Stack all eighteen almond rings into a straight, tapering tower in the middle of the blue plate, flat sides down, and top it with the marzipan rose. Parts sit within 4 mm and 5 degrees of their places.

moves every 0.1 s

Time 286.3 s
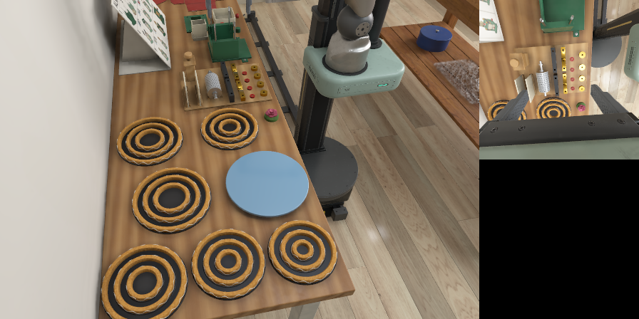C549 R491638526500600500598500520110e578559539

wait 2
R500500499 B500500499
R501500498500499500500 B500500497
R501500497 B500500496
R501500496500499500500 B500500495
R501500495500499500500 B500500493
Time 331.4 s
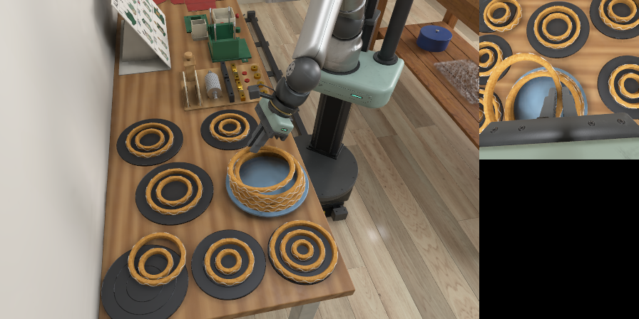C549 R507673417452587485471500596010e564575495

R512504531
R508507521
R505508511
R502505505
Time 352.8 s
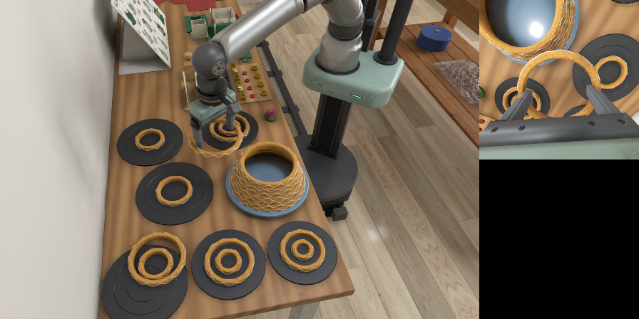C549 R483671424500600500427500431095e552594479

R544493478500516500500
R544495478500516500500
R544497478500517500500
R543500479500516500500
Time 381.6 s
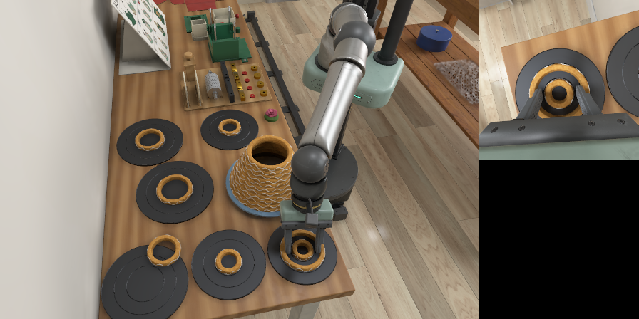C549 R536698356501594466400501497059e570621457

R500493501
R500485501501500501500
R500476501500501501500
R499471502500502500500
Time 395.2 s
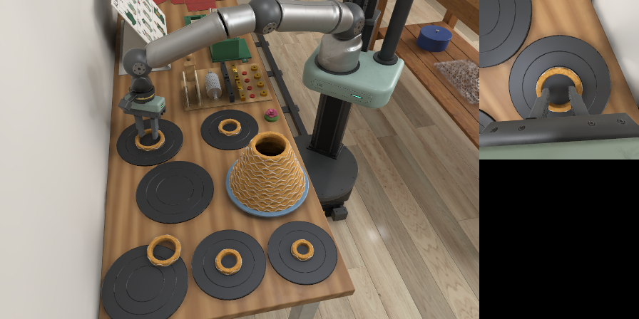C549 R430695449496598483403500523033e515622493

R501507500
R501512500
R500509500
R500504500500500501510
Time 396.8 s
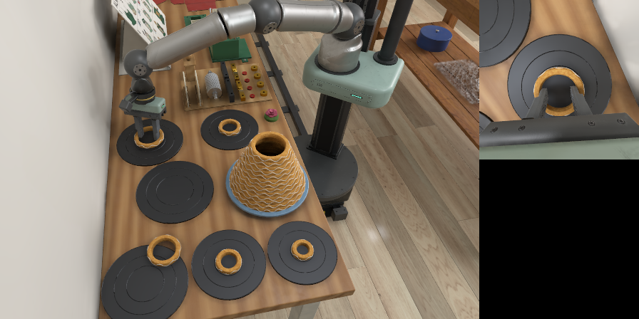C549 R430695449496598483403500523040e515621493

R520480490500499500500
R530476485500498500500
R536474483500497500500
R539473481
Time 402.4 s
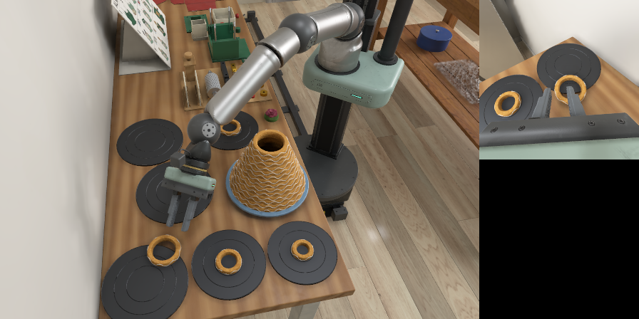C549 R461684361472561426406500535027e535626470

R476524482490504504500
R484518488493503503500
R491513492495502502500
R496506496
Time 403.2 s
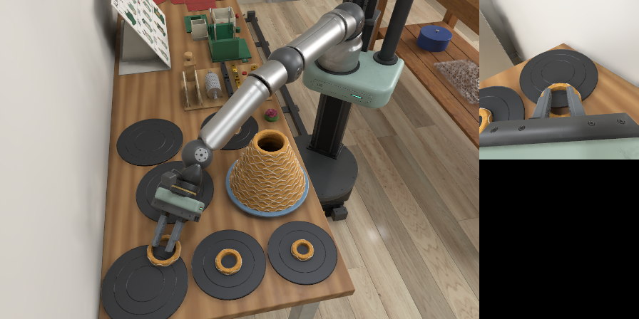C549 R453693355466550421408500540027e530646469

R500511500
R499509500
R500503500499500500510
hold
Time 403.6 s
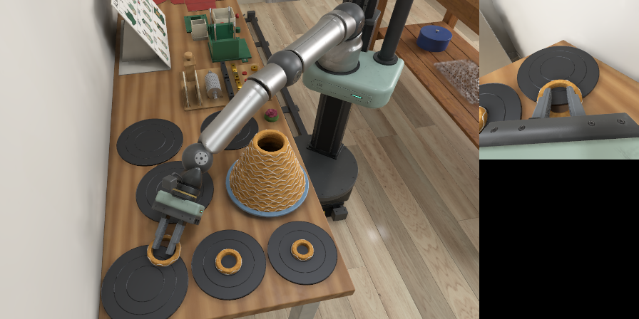C549 R453696355466550420408500540034e530649470

R500501500
hold
hold
hold
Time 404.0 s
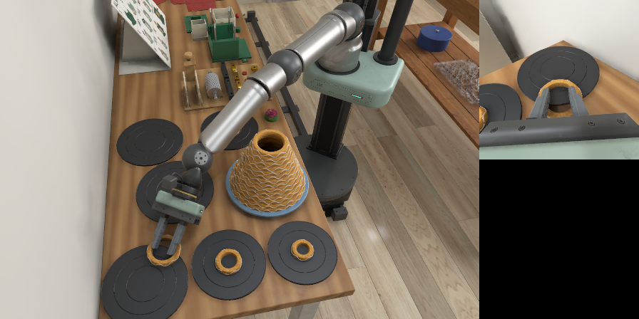C549 R453696355466550420408500540033e530649470

R500495500501500501500
R500487501
R505478504500498500500
R511474509500495500500
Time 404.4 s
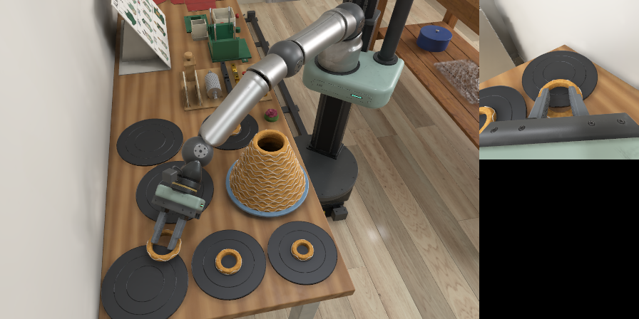C549 R454690356467550420407500537034e530642470

R520469515500492500500
R528467520500490500500
R533466523500489500500
R535468525500489500500
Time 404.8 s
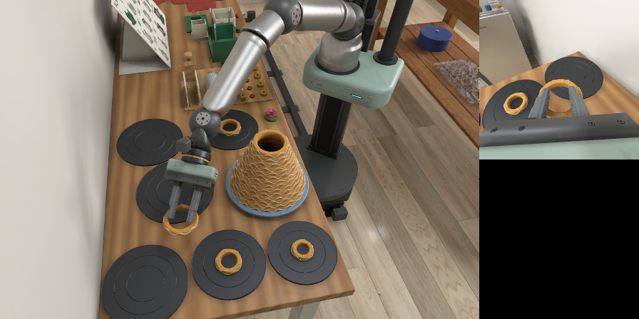C549 R467676365479550416403499524034e526616482

R535470526500489499500
R534471526501489499500
R535472526501489500500
R536473527500489500500
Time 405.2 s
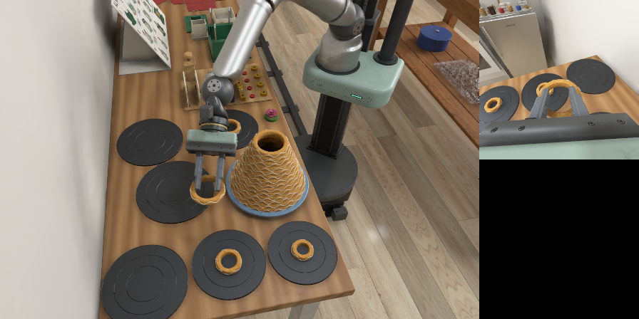C549 R483663377493550414400499507034e527597497

R535475528500489499500
R536476528500489499500
R537477529500489499500
R537479530501489499500
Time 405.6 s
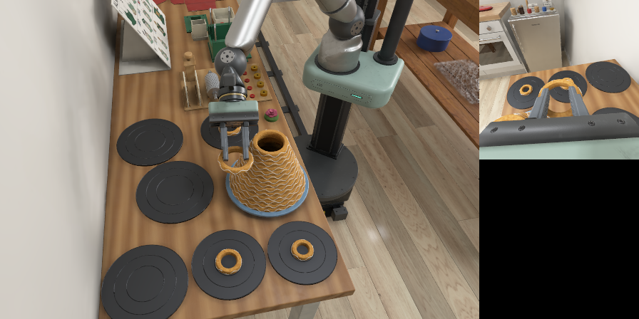C549 R499652390507550414400499491033e533584510

R538482531501489499500
R538486530500490499500
R533496527500491500500
R527505522500492500500e504492516
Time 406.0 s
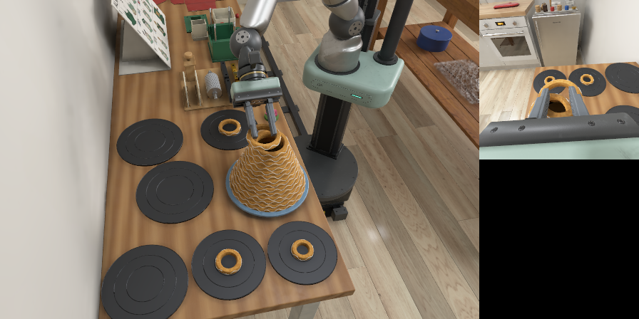C549 R515648402519550416403499477033e541574520

R516511514500494499500
R506513507500496499500
R502509501
hold
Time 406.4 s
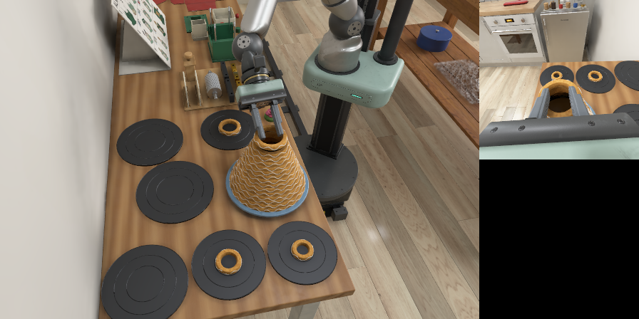C549 R518652405524550417404500472033e538575522

R500500500500499500500
hold
hold
hold
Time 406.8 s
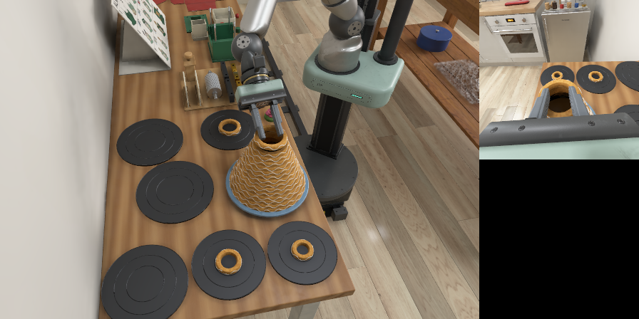C549 R518652405525550417404500471033e538575522

R500505500
R500509500
R500507500
R500503500
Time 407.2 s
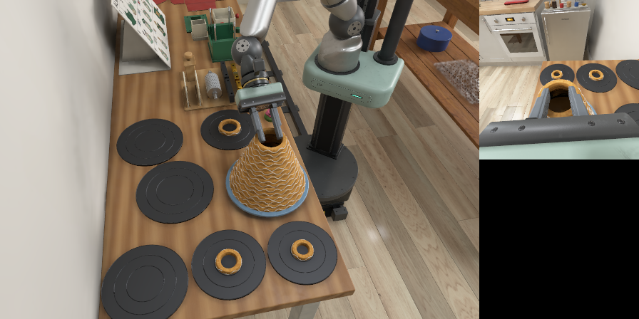C549 R518655405525550417404500471033e537576522

hold
hold
R500501500501501500495
hold
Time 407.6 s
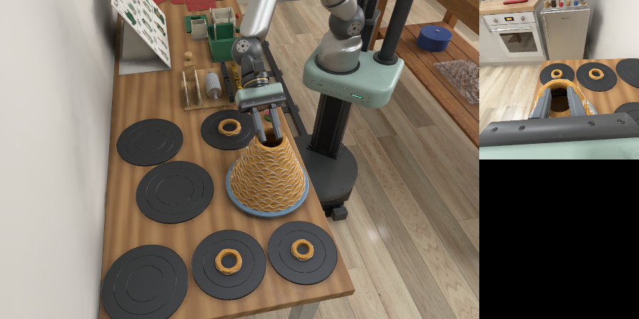C549 R518655405524550417404500472028e537576522

R501500500500500500500
R500500500
hold
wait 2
R500493500
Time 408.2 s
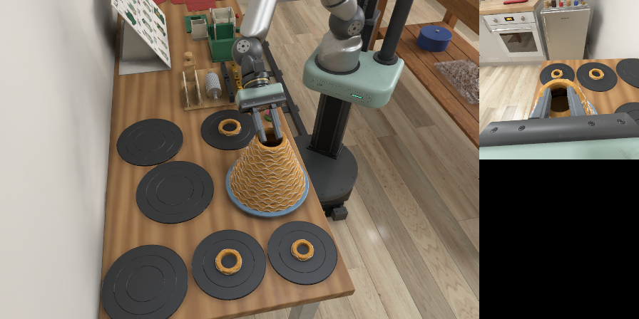C549 R518655405524550417404500472028e537576522

R500487500500499500500
R500484503502495501500
R499484507504491502486
R497482513506488502500
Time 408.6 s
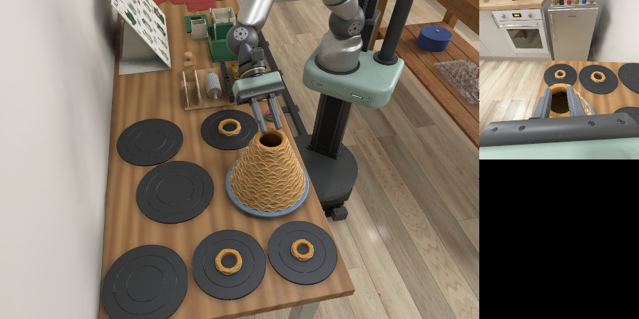C549 R518648407531554422407500463014e541574521

R494482518507486503500
R492483522508484504500
R492484525508484504500
R491487527507484505500
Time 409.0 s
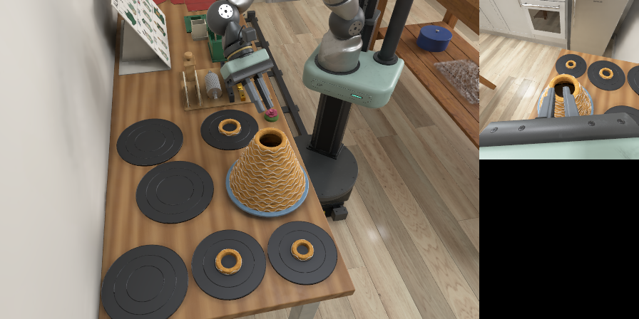C549 R514640418544565438419500442014e542573521

R490489528507484505500
R489492528507484505500
R489494528506484506500
R488498529506484507500
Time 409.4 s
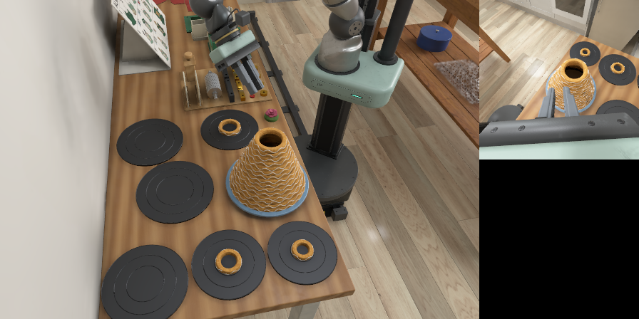C549 R509637430550575456435499424014e540574521

R487501530506484507500
R487505529505484506500
R487509528504484507500
R488514527504484508500
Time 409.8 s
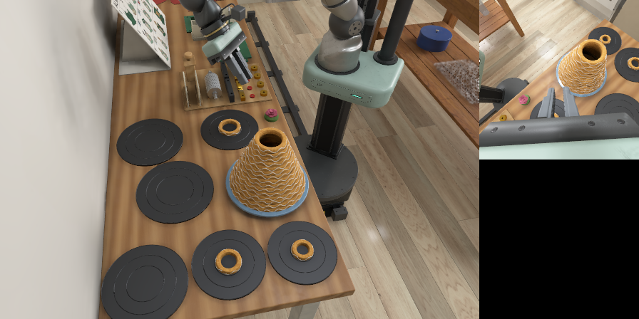C549 R503640443550583474456499410014e537576521

R489517526504484508500
R489520523504484508500
R490523521503484508500
R491526518502484508500
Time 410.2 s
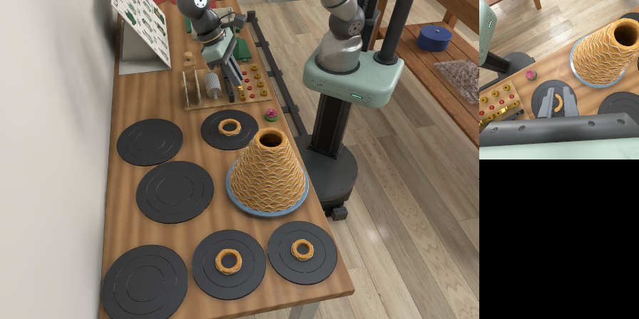C549 R498649453544589490479500402014e536577520

R492527516502485509500e497502502
R493528513501485509500
R493528511501484509500
R494529509500484509500
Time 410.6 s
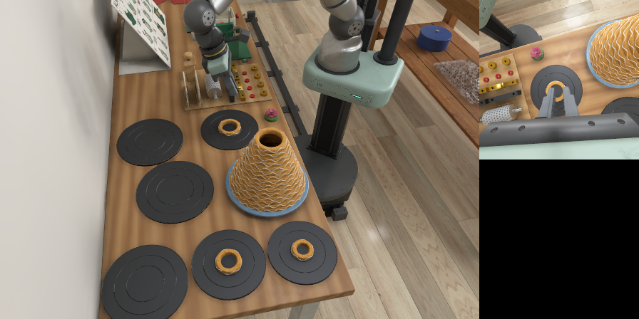C549 R495662459532595501504500400014e535578521

R495530508499484509500
R495530507499484509500
R495530505499485508500
R495530504498485508500
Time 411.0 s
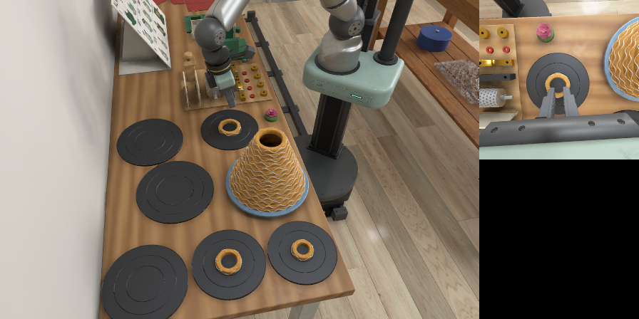C549 R493675462519598505528500404014e535578520

R496530504497484509500
R497530502497484509500
R497529501497485508500
R497527500497487507500
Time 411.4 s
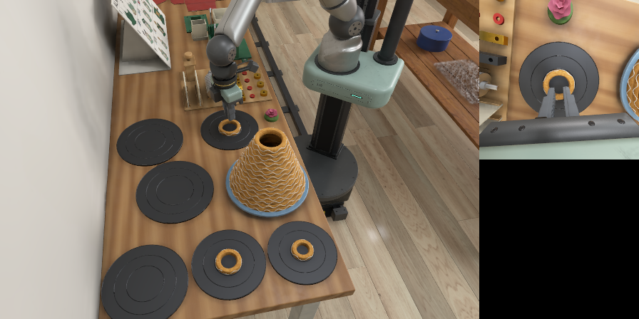C549 R491689463506600504550500413014e534579519

R498522500496488506500
R499516500497491504500
R500510500498495502500e495502502
R500505500499498501500e496502502
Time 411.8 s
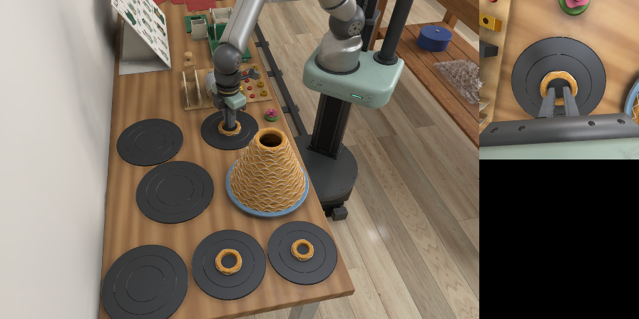C549 R491695462501600500559500420014e532580520

hold
hold
hold
R500506499
R500512499
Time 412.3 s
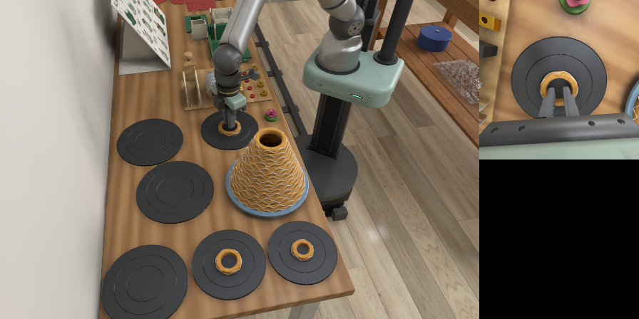C549 R491696462500600500559500420014e532580519

R500510499
R500504500500500501511
hold
hold
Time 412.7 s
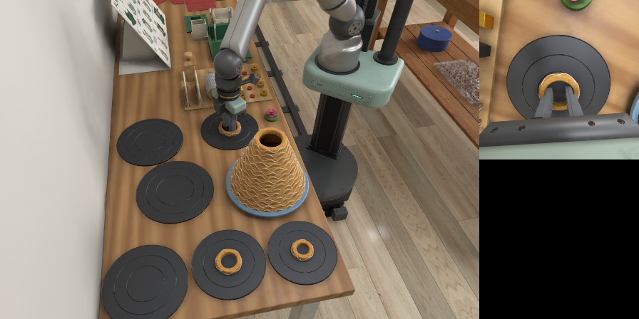C549 R491699462500600500559500420022e531581518

hold
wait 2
R500493500
R500485500501499499500
R500477499500495500500
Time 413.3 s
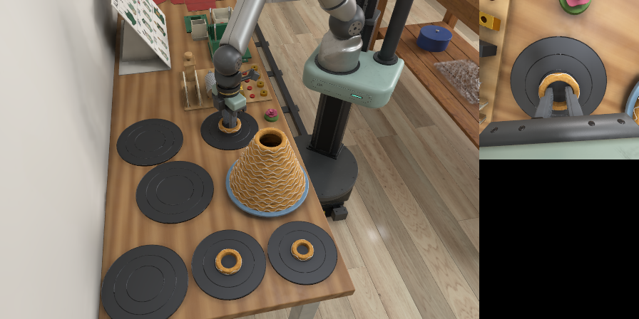C549 R491695462500600500561500421021e532580519

R501470496500491500500
R505461491500488500500
R508456484500485500500
R510456478500484500500
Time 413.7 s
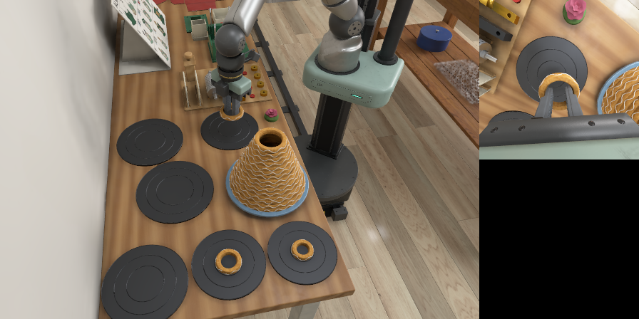C549 R493677457500600500575500434021e538575522

R512460473500484500500
R515463468500484500500e504500494
R517466466501484500500
R516470464501484500500
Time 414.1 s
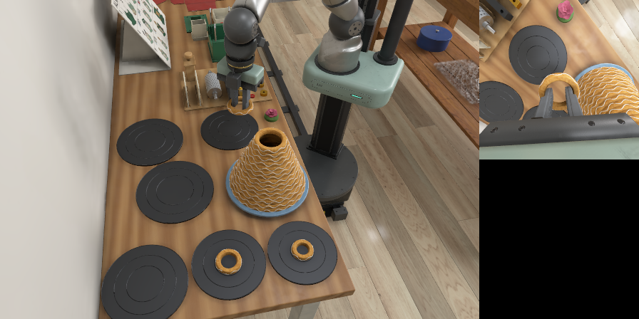C549 R500661443499600501589501455021e541574519

R518472461500484499500
R519475459500484499500
R520479458500484500500
R520483457499484500500
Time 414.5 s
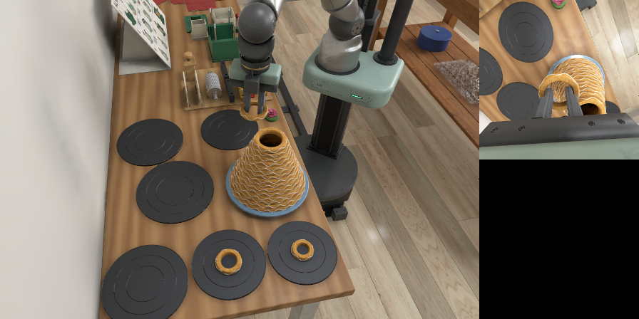C549 R509650424500600501598500479021e541578510

R520487457499484500500
R518496460500485500500
R516504467500488500500
R510509479500492501500
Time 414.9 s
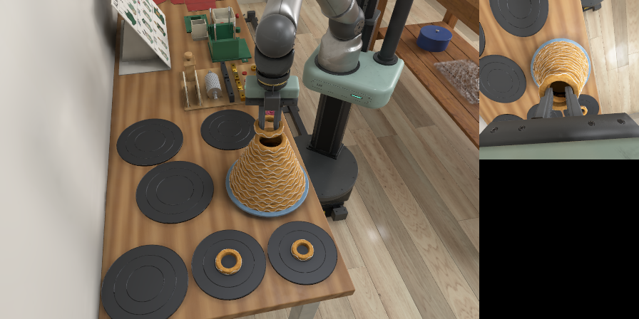C549 R517649408500600501600500499021e541586496

R505510490500494500500
R501507497
hold
R500500500
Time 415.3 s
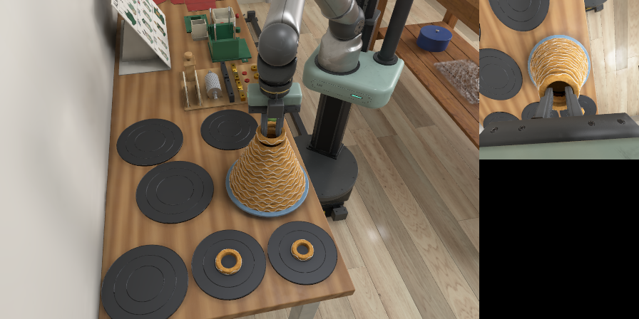C549 R517651407500600501600500503021e540588494

hold
R500501500
R500505500499500501500
R500509500
R500507500
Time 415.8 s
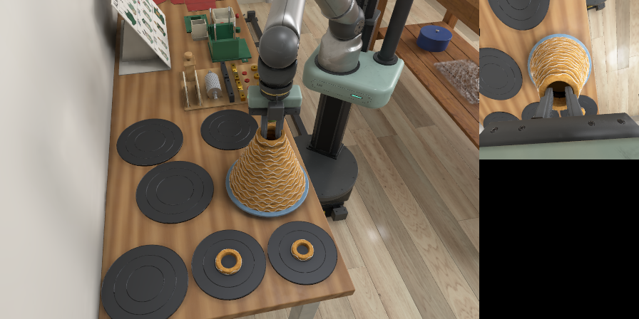C549 R517654407499600500600501503021e540588494

R500503500
R500501500
hold
R500501500500500500494
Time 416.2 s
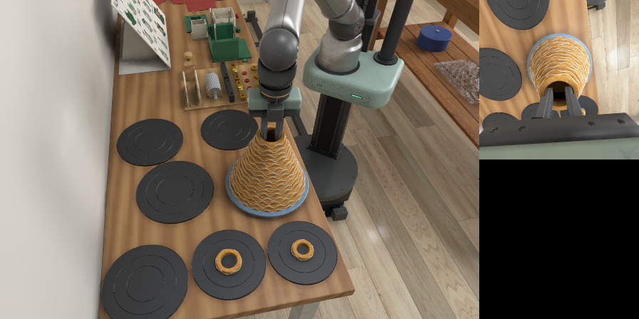C549 R517654407499600500600501503021e540588494

hold
R500500500
hold
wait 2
R500494500
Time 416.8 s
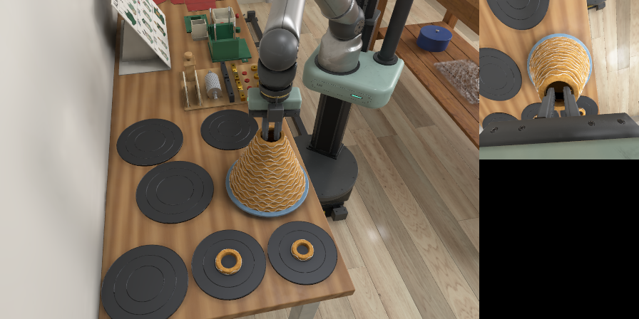C549 R517654407499600500600501503015e540588494

R500487500501500499500
R500483499502496499500
R499483499504492500494
R499485499506488501500
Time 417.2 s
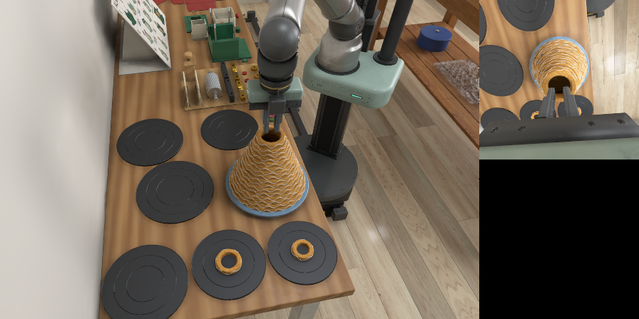C549 R517647407500600504599500511008e541589492

R499488497508485501500
R498491496509485502500
R497493496508485503500
R498495496508484503500
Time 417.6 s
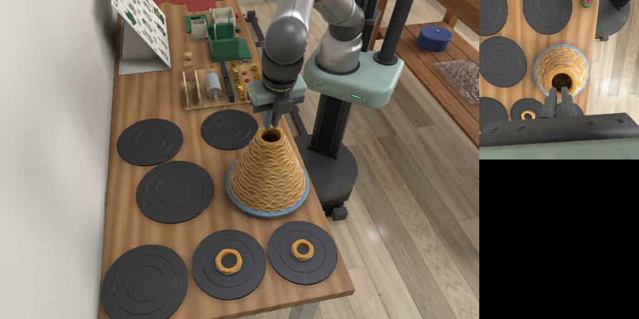C549 R516643405494599516594500535008e544595483

R498497495508484503500
R497499494508485504500
R496499494507485504500
R496500492507485505500
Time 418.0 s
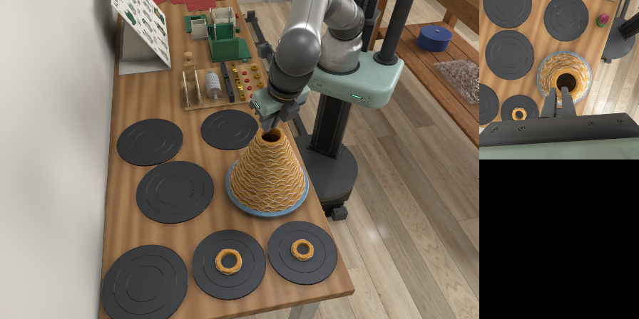C549 R515642402484596525583500556008e548602474

R496501492507485506500
R497503491507485506500
R496504491507485506500
R496505489506485506500
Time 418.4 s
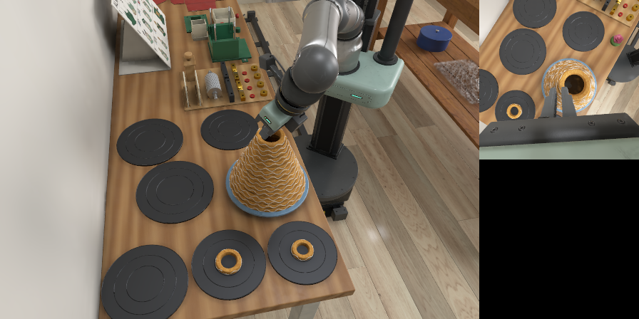C549 R513644398469591529568500574008e554609467

R495506488505485507500
R495508487505484508500
R495510486505485508500
R495512484505485508500
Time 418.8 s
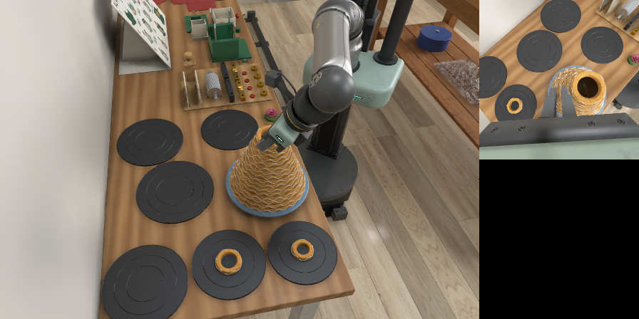C549 R511647392452584527549500587008e557611465

R493515482505485508500
R492518479503485508500
R491522476503485509500e501513493
R490527472502485509500
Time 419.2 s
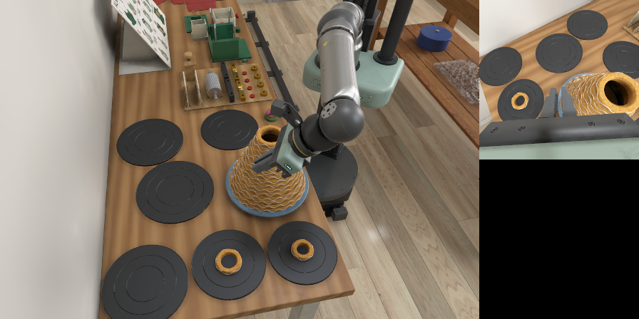C549 R507656383436575518527500596008e559616462

R488530469502485508500
R487532468501484508500
R485534467500484508500
R484532469500484508500
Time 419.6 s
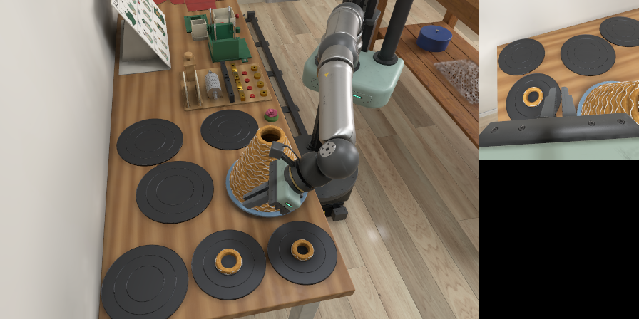C549 R501671368425566503504500600008e561628456

R484531469500484508500
R484528472499484507500
R485526474498483506500
R486522477498483506500
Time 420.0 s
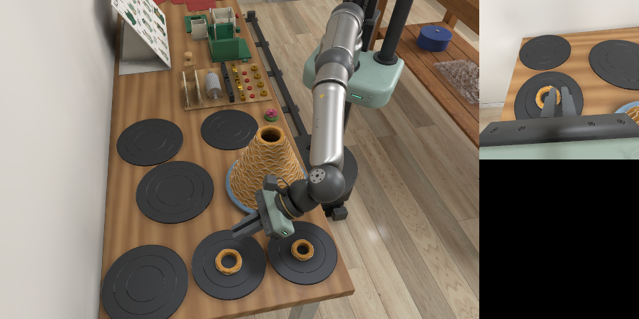C549 R495683356421558483478500598008e560638454

R487521479498484506500
R489520482498485505500
R491517486498487504500
R494513491498491503500
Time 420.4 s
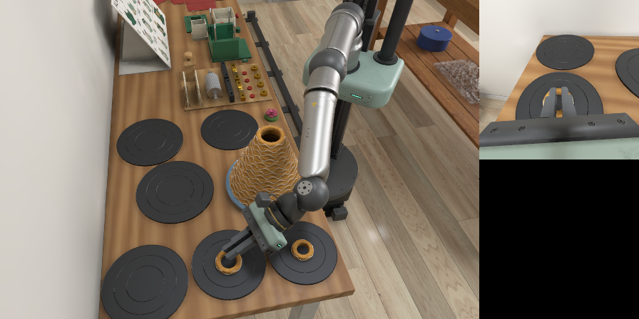C549 R491691349422552465459499591008e556640456

R497510495498494502500
R499505498
hold
R500500500
hold
R500501500
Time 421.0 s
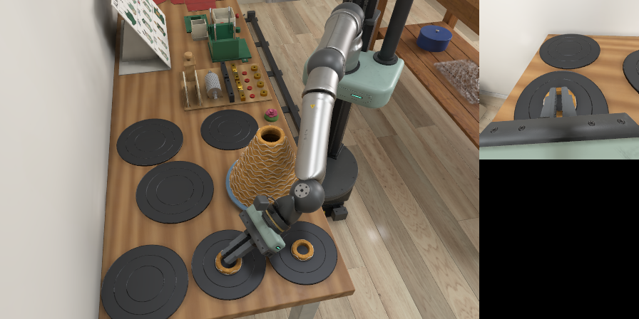C549 R490693348423550461455500589008e555639456

R501506500
R501511500
R501509500
R500503500500500500510
